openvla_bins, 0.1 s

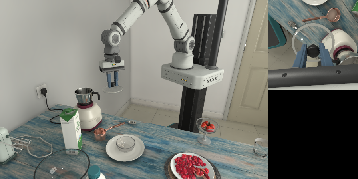R -108 -27 880, -1 92 39, -87 18 -45, 25. Camera 586, 1 -92 -39

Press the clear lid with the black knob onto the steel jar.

112 120 131 127 135 133 0
